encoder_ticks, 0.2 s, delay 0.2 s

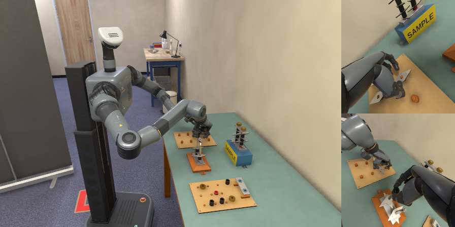R joints 39 55 -37 116 76 -67 13, 538 -93 172, -20 13 -97, 69 72 -5, 6, tips 17 30 123, 25 60 125, 6 45 64, -14 42 56. L joints 35 48 -62 110 17 -69 80, 560 112 31, -1 -6 -100, -100 -10 1, 18, tips 17 -22 108, 26 -70 109, 6 -44 75, -13 -40 67. Torso joints 667. Base. Camera 478 -1142 754, -8 91 -40, 100 9 0
2492,2677,1625,3362,2912,1282,2200,6,17,30,123,25,60,125,6,45,64,-14,42,56,2441,2598,1338,3304,2246,1259,2956,18,17,-22,108,26,-70,109,6,-44,75,-13,-40,67,667,0,0,2048

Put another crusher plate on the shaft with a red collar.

2486,2675,1621,3360,2908,1288,2195,0,19,40,121,24,50,122,6,45,64,-13,42,56,2435,2591,1333,3291,2236,1271,2957,18,18,-22,108,26,-70,109,6,-44,74,-13,-40,67,667,0,0,2048
